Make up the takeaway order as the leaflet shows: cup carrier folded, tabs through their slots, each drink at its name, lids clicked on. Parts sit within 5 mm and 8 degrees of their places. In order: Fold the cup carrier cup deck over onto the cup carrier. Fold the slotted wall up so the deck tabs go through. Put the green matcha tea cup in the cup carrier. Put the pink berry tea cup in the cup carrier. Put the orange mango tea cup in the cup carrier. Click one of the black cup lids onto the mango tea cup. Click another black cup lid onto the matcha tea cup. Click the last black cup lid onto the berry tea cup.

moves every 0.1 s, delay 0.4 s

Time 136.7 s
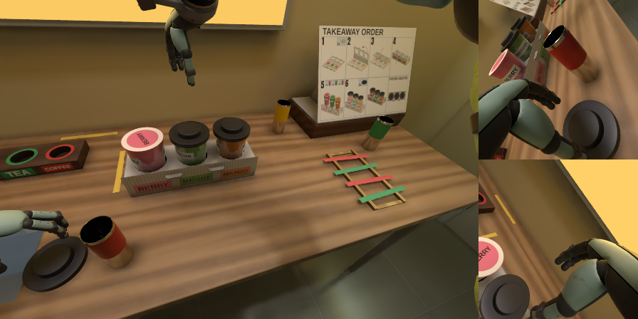C544 R476537348501600500448500585064t512501604i518577605m503577605e556496297 L419590284500600500431500427070t513502605i517420605m504419605e374576209 E483531

hold
hold
hold
L503510499t500497500i500504500m500504500
L504521499
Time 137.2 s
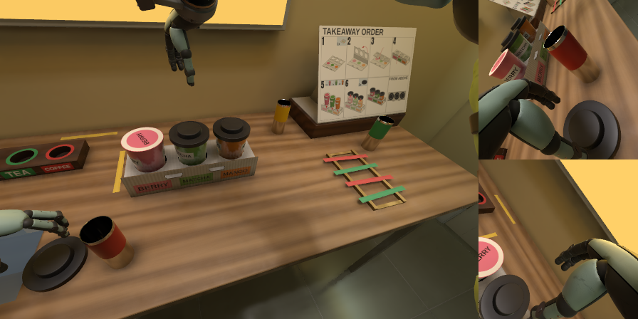C544 R475537348501600500448500585064t512501604i518577605m503577605e556496297 L420590284500600500431500427071t513502605i518419605m504419605e373576209 E483531

L503520499
L502515499i500502500m500501500
L501511499t500493501i500506501m500503500
L501509499t500501500i500501500m500501500
Lt500495500i500504500m500502500
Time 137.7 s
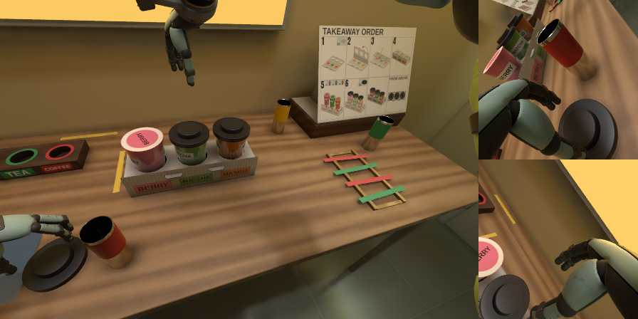C544 R475537348501600500448500585064t512501604i518577605m503577605e556496297 L420595284500600500431500427066t513500605i517422605m504421605e375579208 E483531

L501500499t500503499i500497500m500499500
Lt500500499i501500500m500501500
Lt500503499i500497500m500499500
Lt500499500i500501500m500503500
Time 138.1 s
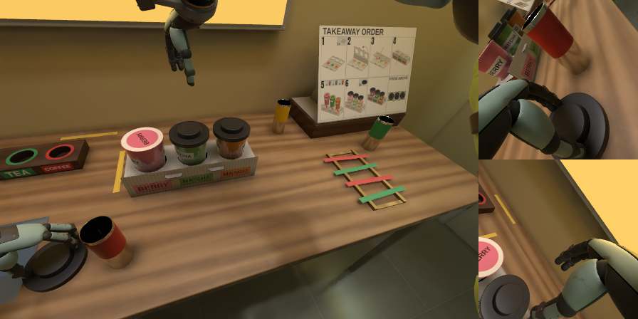C544 R475537348501600500448500585064t512501604i518577605m503577605e556496297 L420601284500600500431500427059t513496606i517426606m504424605e376584206 E483531

Lt500495500i500504500m500505500
Li500504500
Li500503500m500505500
Lt499501500i500504500m500505500
Li500499500m500502500
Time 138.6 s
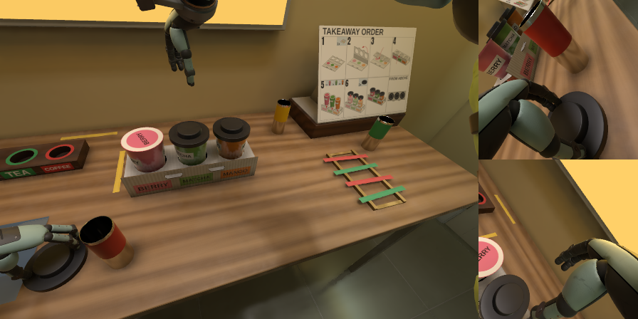C544 R475537348501600500448500585064t512501604i518577605m503577605e556496297 L420601284500600500431500427061t513498604i518424606m504424605e376584206 E483531

Lt500495500i500501500
Lt501491500i500501500m500499500
Lt501492500
Lt500494500i500503500m500502500
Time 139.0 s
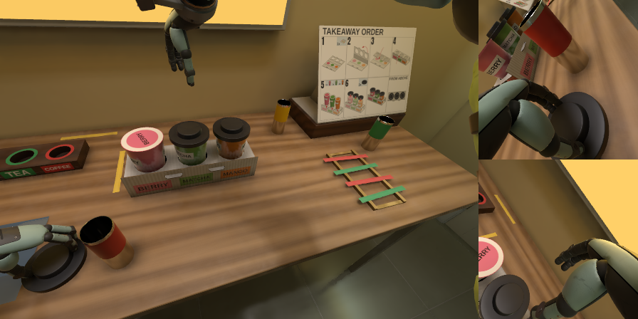C544 R475537348501600500448500585064t512501604i518577605m503577605e556496297 L420601284500600500431500427053t513495605i518429606m504430605e376584206 E483531

Lm500504500
Li500504500
hold
R504499499 L501495499
R518502498 L501479499e496490508
R533505497 L502462500
R540506497 L503454502500497500500
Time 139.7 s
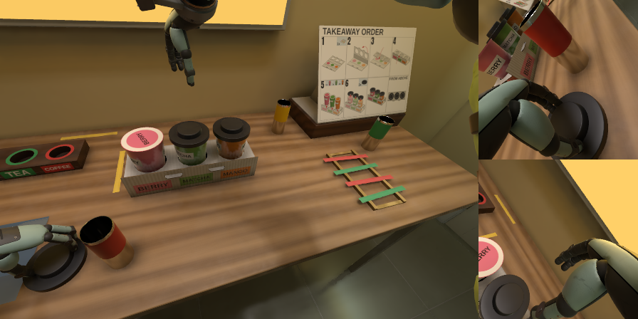C544 R475537348501600500448500585064t512501604i518577605m503577605e556496297 L420601284500600500431500427051t513492605i518429606m504430606e376584206 E483531

R541506497 L504454506500494500500
R539507496 L506459517500492500500e496472527
R538507496 L507466528500490500500e501479538
R538507498 L509473537500487500500e505483543
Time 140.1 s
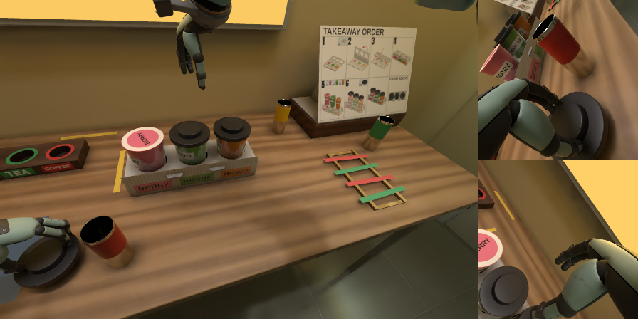C544 R483538348501600501448500585064t512501604i518577605m503577605e564496297 L421593284500600500431500427050t513492605i518429606m504430606e375578209 E483531

R539507498 L511479541501485500500
R539506496 L513482542501484500500
R539507496e530510489 L513483542501483500500
R539507496 L512482542501482500500
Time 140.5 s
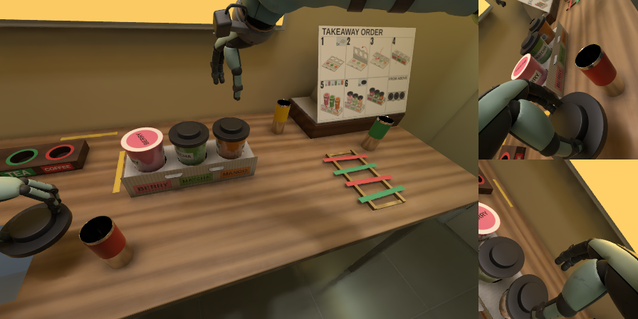C544 R499542347500600501448499585064t512501604i518577605m503577605e579498295 L422576292500600500440500420050t513492605i518429606m504430606e372565220 E483531

R536506496 L512483542501482500500
R522503497 L512484542501482500500e525490540
R507500499 L511484543501483500500
L510484543502483500500t500494500i500503500m500503499
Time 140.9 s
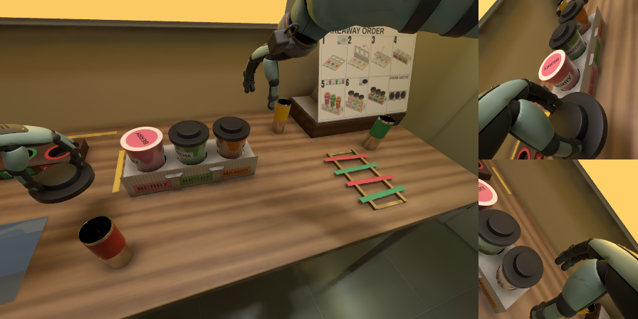C544 R516545346500600501448499585064t512501604i518577605m503577605e594503290 L427567310500600499461499408050t513492605i518429606m504430606e377557238 E483531

L510485539502484501500
L507490523501490501500
L503496506501496500500
hold
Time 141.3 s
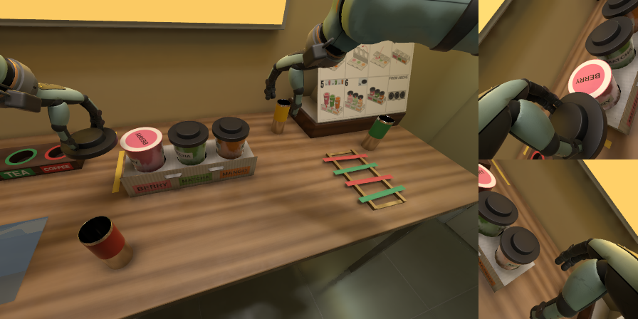C544 R526548345500600500448500585064t512501604i518577605m503577605e602506286 L431560329500600499487499401050t513492605i518430606m504430606e387551255 E483531

hold
hold
hold
hold
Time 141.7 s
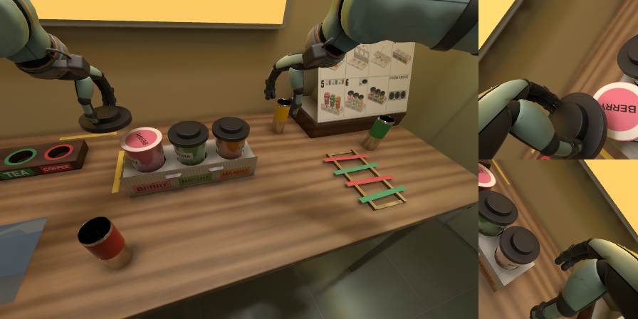C544 R526548345500600500448500585064t512501604i518577605m503577605e602506286 L434556340500600499503499400049t513492605i518430606m504431605e395546263 E483531

hold
R499498498
L499499499
R499498498
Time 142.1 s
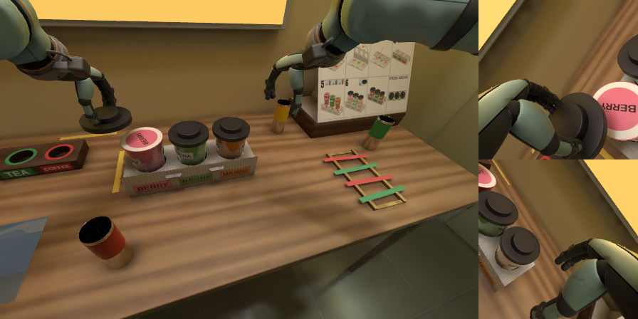C544 R526548345500600500448500585064t512501604i518577605m503577605e602506286 L434556340500600500503500400049t513492605i518430606m504431605e395546263 E483531

hold
hold
L515505495504500500500
L530511493508500500500
L535512492509500501500
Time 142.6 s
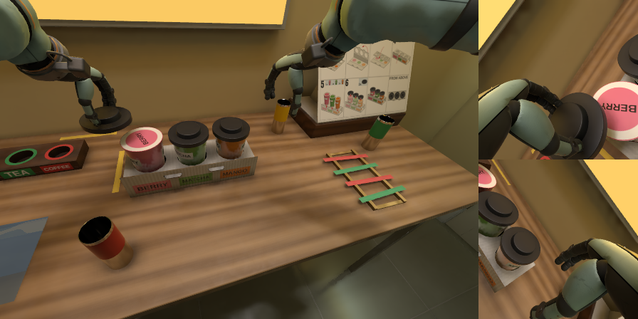C544 R525548345500600500448500585064t512501604i518577605m503577605e602506286 L434557340500600500503500400049t513491605i518430606m504431605e395546263 E483531

L533512492508500500500
L520512495505500500500
L507510498
L500507499
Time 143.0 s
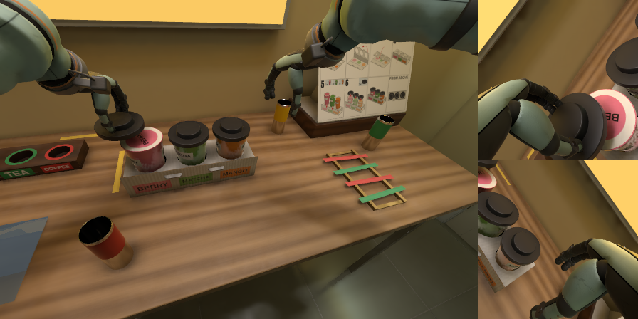C544 R525548345501600500448500585064t512501604i518577605m503577605e602506286 L442560339500600508503508400048t513491605i518430606m504431605e395549264 E483531

L499504499
L499501502
L499499506
L500500505497500500500
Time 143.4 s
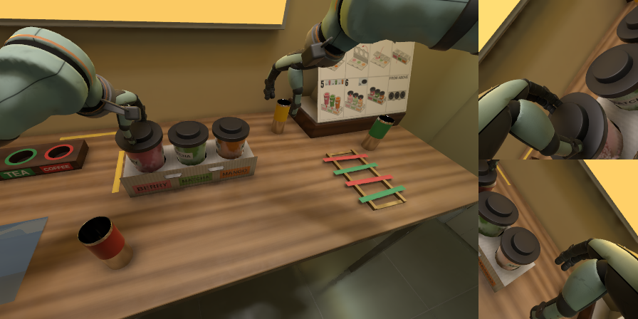C544 R525548345500600500448500585064t512501604i518577605m503577605e601506286 L450565338499599514503514401049t513492605i518430606m504430605e396553265 E483531

L500501503493500499500
L500502502492500499500
L499502501492500500500
L499502498495500500500
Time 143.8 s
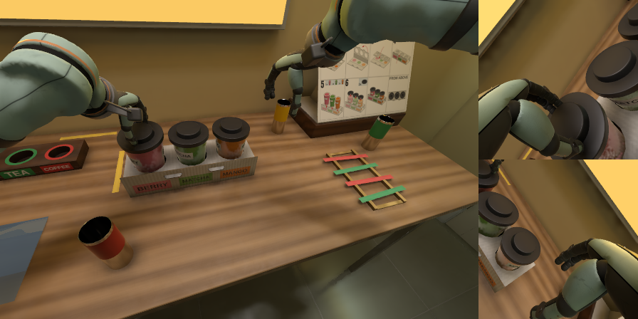C544 R525548345500600500448500585064t512501604i518577605m503577605e602506286 L449567340499599513503513401051t513493605i518429606m504430605e397554265 E483531

L500502496498500500500
L500503497t501493500m500502500
L500505498
L500508498
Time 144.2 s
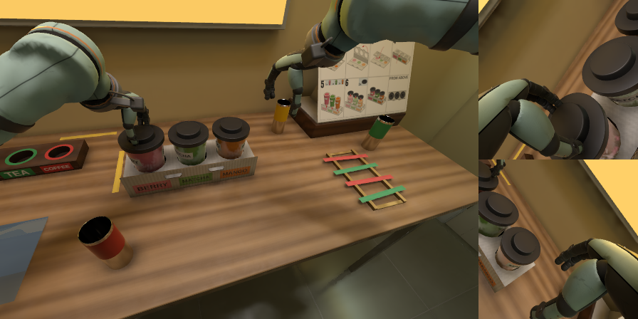C544 R525548345500600500448500585064t512501604i518577605m503577605e602506286 L449568340500600501503501400051t513493605i518429606m504430605e400552267 E483531

L500510498
hold
hold
L500503499t500496500i500504500
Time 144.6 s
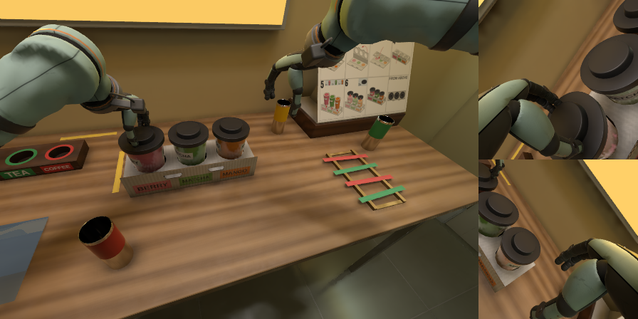C544 R525548345500600500448500585064t512501604i518577605m503577605e601506287 L449569340500600501503501400051t513493605i518428606m504429605e400552268 E483531

L500499499t500499500i500501500m500501500
L500498498t500501500i500499500m500499500
Lt500501500i500498500m500498500
L501498497t500502500i500498500m500498500
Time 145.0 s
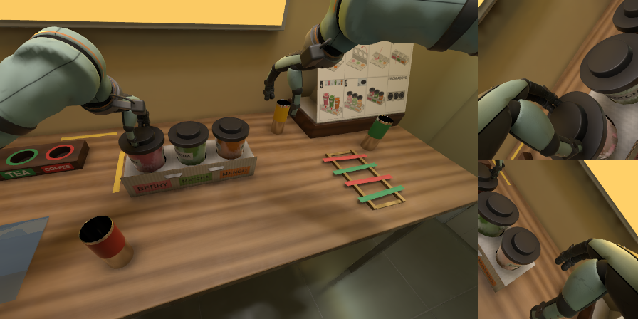C543 R525548345500600500448500585064t512501604i518577605m503577605e601506287 L449569340500600501503501400051t513492605i518428605m503429605e399552268 E483531

Lt500503500i500497500m500497500
L500498499t500504500i500496500m500496500
hold
L499496499t500503500i500499500
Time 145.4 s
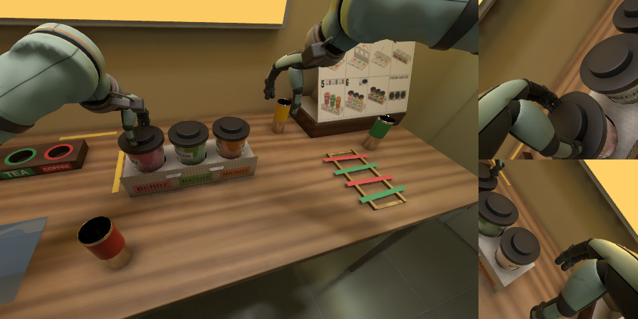C544 R525547345500600500448500585064t512501604i518577605m503577605e602506286 L449569339500600500503500400054t512493605i518426605m503427605e400551267 E483531

L499482498e504494503
L498467496
L491464487
L482470476
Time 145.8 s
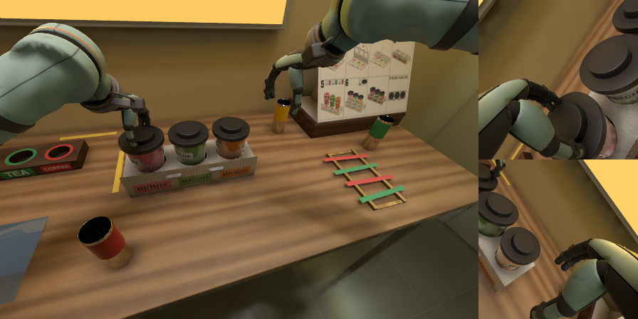C544 R525547345500600500448500585064t512501604i518577605m503577605e602506286 L449569340500600500503500400062t512497605i518422605m503423605e400551267 E483531

L476477469
L473481466
L472484465
L474486467
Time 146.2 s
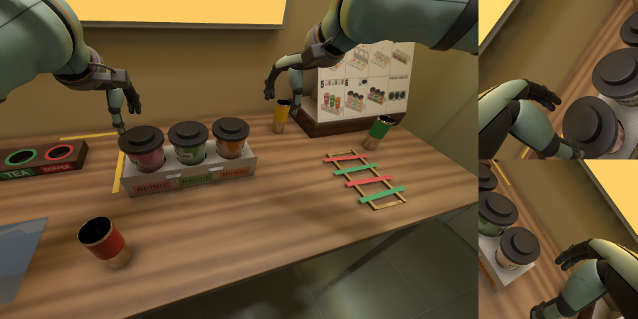C544 R525548345500600500448500585064t512501604i518577605m503577605e601506286 L447557336500600500503500400063t512498605i518422605m503423605e399545267 E483531

L484491479
L494496492
hold
hold
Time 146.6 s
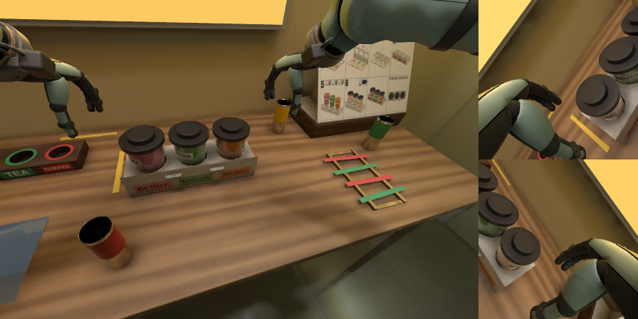C544 R525548345500600500448500585064t512501604i518577605m503577605e602506287 L435549322500600501503501400063t512498605i518422605m503423605e388540256 E483531

hold
hold
hold
hold
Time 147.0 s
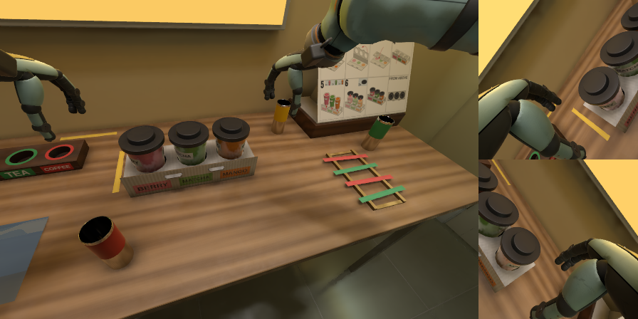C544 R525548345500600500448500585064t512501604i518577605m503577605e602506287 L432548319500600500503500400063t512498605i518422605m503423605e384538251 E483531

hold
hold
hold
hold
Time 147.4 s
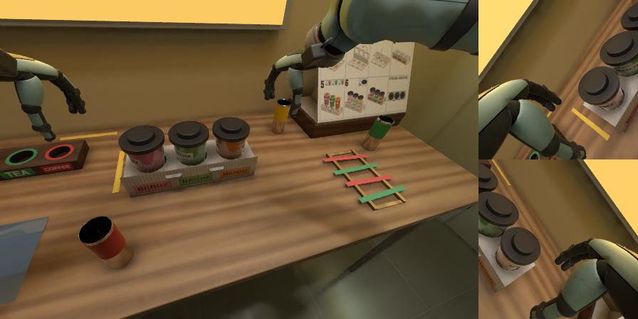C544 R525548345500600500448500585064t512501604i518577605m503577605e602506287 L433548319500600500503500400063t512498605i518422605m503423605e384538251 E483531

hold
hold
hold
hold
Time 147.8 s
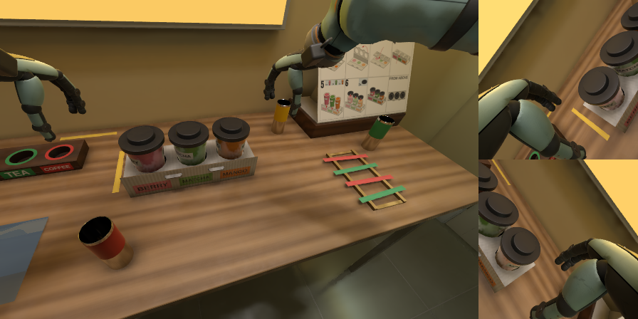C544 R525548345500600500448500585064t512501604i518577605m503577605e602506287 L433548319500600500503500400063t512498605i518422605m503423605e384538251 E483531

hold
hold
hold
hold
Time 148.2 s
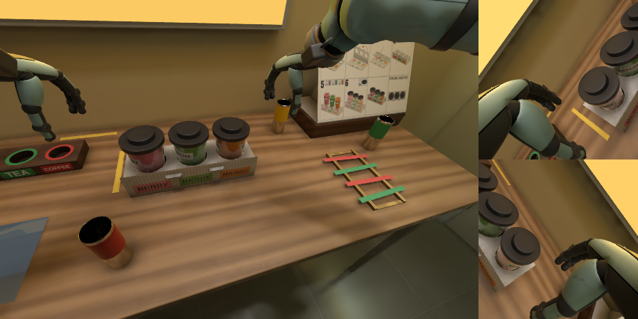C544 R525548345500600500448500585064t512501604i518577605m503577605e602506287 L433548319500600500503500400063t512498605i518422605m503423605e384538251 E483531

done
